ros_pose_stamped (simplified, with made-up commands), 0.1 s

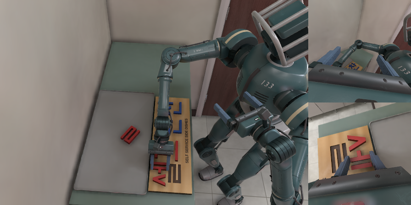R 548 35 835, 27 52 -81, 88 -47 0, 59. L 346 124 1291, 5 -100 -7, -100 -5 0, 110. Base. Camera 825 531 1946, -28 -59 -76, -91 41 2
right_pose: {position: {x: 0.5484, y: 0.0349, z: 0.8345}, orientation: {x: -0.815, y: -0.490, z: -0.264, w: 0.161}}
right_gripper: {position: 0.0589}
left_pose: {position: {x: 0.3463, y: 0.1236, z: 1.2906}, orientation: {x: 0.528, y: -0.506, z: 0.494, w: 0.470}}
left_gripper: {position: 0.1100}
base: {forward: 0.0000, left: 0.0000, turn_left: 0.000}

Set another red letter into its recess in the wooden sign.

right_pose: {position: {x: 0.5484, y: 0.0348, z: 0.8335}, orientation: {x: -0.815, y: -0.491, z: -0.264, w: 0.161}}
right_gripper: {position: 0.0739}
left_pose: {position: {x: 0.3468, y: 0.1236, z: 1.2903}, orientation: {x: 0.528, y: -0.506, z: 0.494, w: 0.470}}
base: {forward: 0.0000, left: 0.0001, turn_left: 0.000}
